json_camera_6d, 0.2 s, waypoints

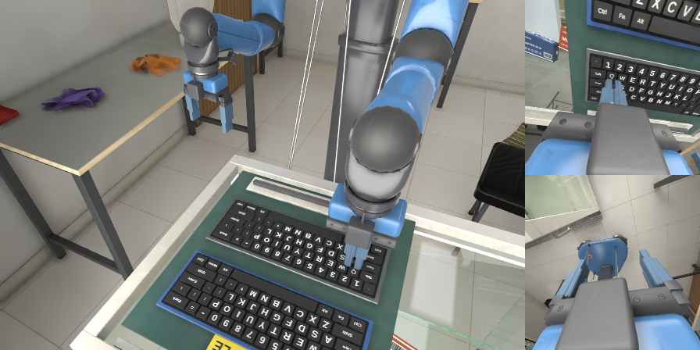R -128 -136 874, 2 76 65, -83 -36 44, 94. L 145 127 551, 2 75 66, -91 -26 33, 4. Base. Camera 1485, -2 -75 -66
{"right": {"position": [-0.128, -0.136, 0.874], "rotation": [-0.563, 0.544, -0.622, -0.826, -0.356, 0.436], "gripper": 0.094}, "left": {"position": [0.145, 0.127, 0.551], "rotation": [-0.422, 0.603, -0.676, -0.906, -0.262, 0.332], "gripper": 0.004}, "base": [0.000, 0.000, 0.000]}

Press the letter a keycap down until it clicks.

{"right": {"position": [-0.128, -0.136, 0.874], "rotation": [-0.563, 0.545, -0.621, -0.826, -0.355, 0.437], "gripper": 0.094}, "left": {"position": [0.145, 0.132, 0.557], "rotation": [-0.422, 0.604, -0.676, -0.906, -0.262, 0.332], "gripper": 0.007}, "base": [0.000, 0.000, 0.000]}
